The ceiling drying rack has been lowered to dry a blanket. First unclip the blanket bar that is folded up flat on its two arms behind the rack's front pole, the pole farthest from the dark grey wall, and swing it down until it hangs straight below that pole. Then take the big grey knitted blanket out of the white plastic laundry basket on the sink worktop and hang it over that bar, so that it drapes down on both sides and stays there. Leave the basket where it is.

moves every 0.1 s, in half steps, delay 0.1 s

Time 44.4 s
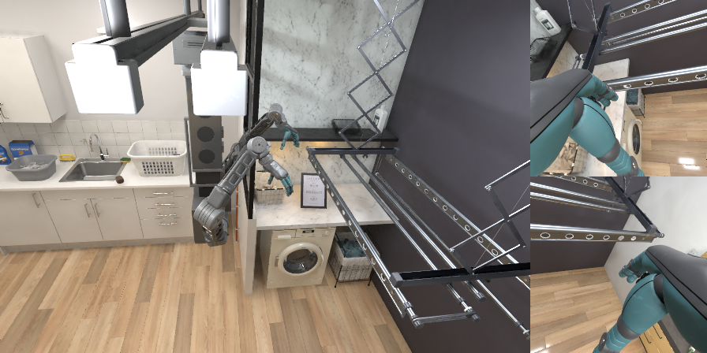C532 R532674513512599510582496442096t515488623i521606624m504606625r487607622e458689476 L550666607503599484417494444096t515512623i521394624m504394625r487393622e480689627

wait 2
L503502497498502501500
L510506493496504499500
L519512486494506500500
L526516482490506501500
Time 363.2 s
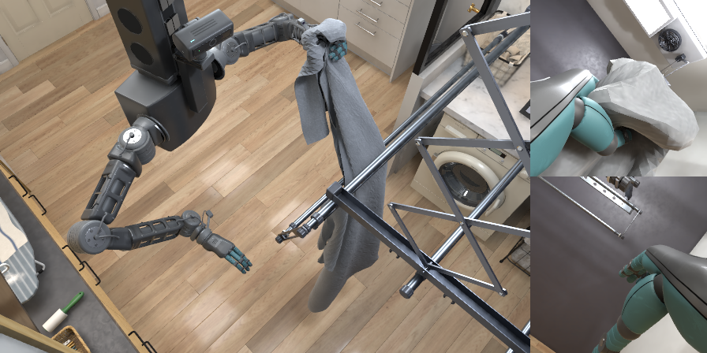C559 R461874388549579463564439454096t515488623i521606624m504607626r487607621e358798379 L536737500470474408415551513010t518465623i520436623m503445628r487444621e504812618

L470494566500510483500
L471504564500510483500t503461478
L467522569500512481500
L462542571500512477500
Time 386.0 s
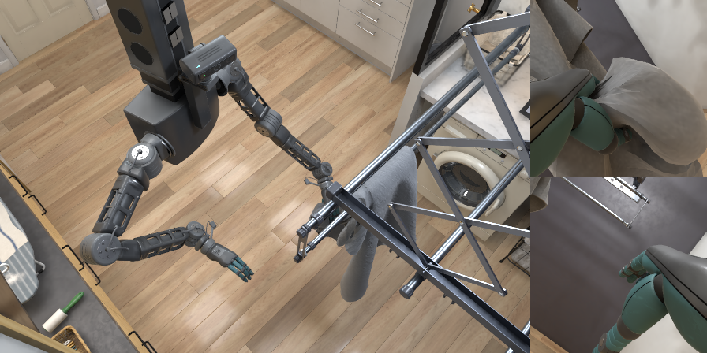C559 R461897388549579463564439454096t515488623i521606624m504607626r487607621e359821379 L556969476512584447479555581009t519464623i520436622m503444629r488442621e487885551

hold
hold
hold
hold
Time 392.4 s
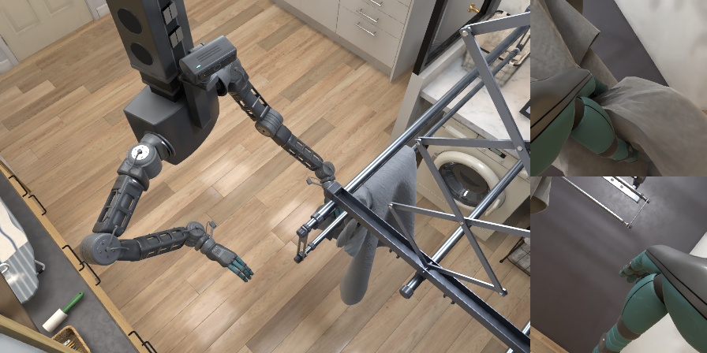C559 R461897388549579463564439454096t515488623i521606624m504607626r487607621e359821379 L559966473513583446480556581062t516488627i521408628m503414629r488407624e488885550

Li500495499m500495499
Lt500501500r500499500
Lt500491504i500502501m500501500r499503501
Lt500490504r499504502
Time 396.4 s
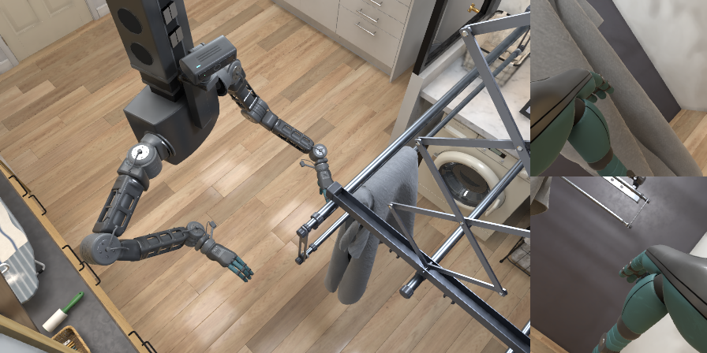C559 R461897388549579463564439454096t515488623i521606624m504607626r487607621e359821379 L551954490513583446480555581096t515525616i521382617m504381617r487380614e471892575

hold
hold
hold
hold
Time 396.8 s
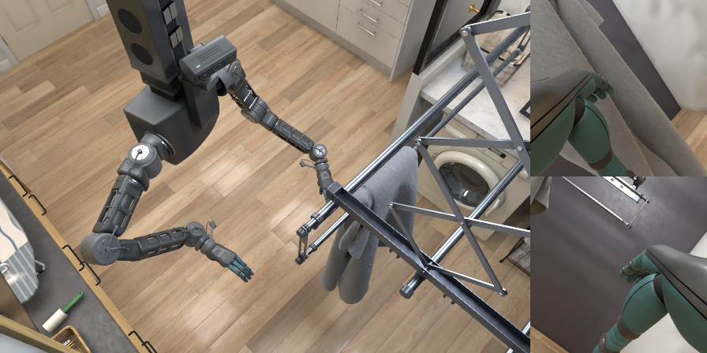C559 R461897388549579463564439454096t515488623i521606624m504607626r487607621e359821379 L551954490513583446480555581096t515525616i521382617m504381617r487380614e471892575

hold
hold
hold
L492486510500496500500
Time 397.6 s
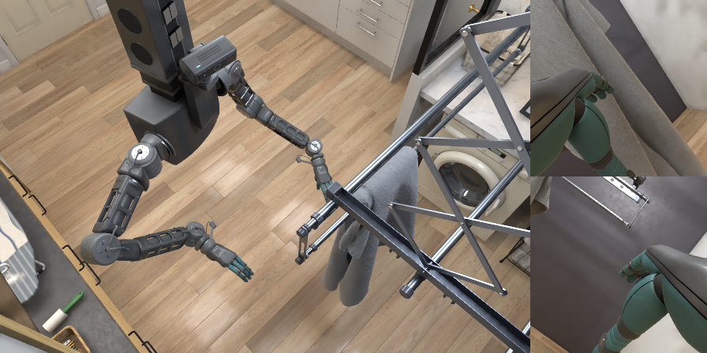C559 R461897388549579463564439454096t515488623i521606624m504607626r487607621e359821379 L549949494515583447476556579096t515525616i521382617m504381617r487380614e466892582

L462432548496482499500e432484567
L464432547496482499500e434480561
L463432544496482499500e436476560
L464430547497484497500e441470560
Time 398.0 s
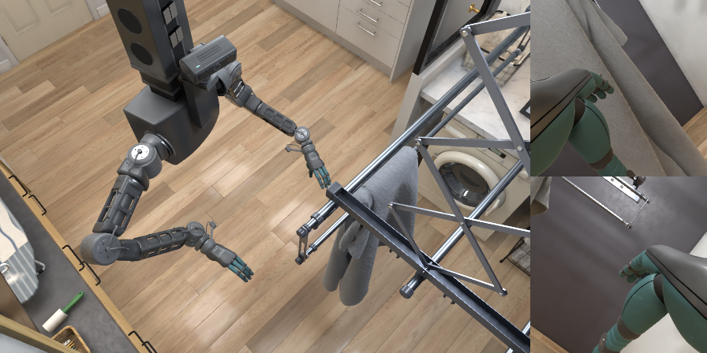C559 R461897388549579463564439454096t515488623i521606624m504607626r487607621e359821379 L540933505524582447466558574096t515525616i521382617m504381617r487380614e452889597

L465432545497484497500e441468553
L470444536498486499500
L478460526498490499500
L490478516
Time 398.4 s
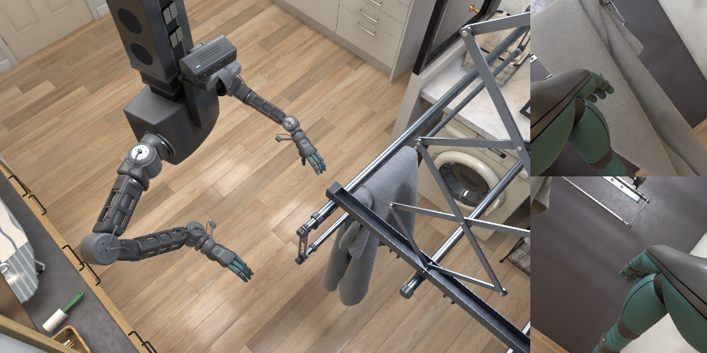C559 R461897388549579463564439454096t515488623i521606624m504607626r487607621e359821379 L534920514530580449458559569096t515525616i521382617m504381617r487380614e441882608

L496494505
hold
hold
hold
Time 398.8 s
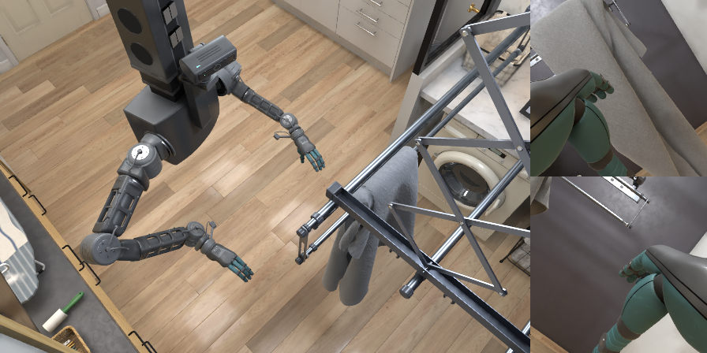C559 R461897388549579463564439454096t515488623i521606624m504607626r487607621e359821379 L533919515531580449458560568096t515525616i521382617m504381617r487380614e439881610

hold
hold
hold
hold
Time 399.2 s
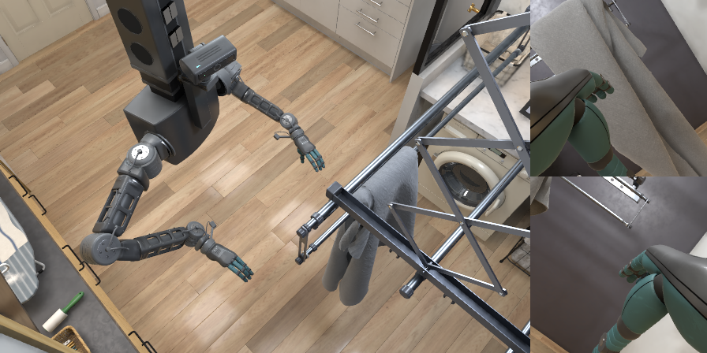C559 R461897388549579463564439454096t515488623i521606624m504607626r487607621e359821379 L533919515531580449458560568096t515525616i521382617m504381617r487380614e439881610

hold
hold
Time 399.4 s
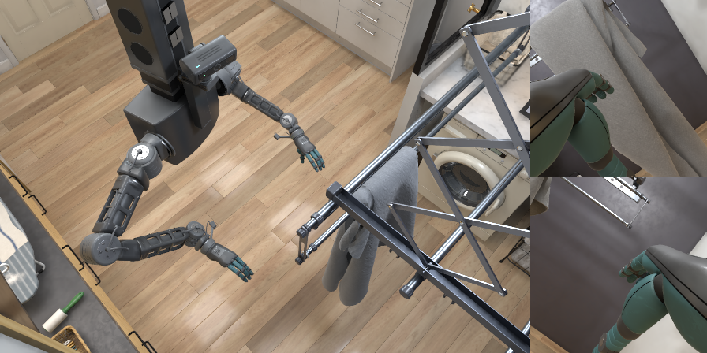C559 R461897388549579463564439454096t515488623i521606624m504607626r487607621e359821379 L533919515531580449458560568096t515525616i521382617m504381617r487380614e439881610

hold
hold
hold
hold
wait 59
done
